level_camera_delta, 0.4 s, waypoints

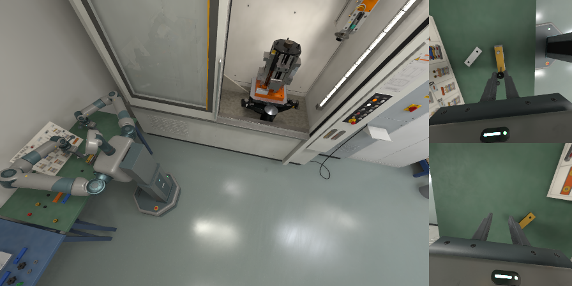R -1159 1383 941, 0 100 0, -98 0 19, 46. L -1139 1314 632, 0 100 0, 98 0 -19, 19. Base. Camera 1460, 5 85 52, 100 -5 0

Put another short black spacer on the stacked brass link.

R500500500500500500500 L502509498500500500490 B500500500
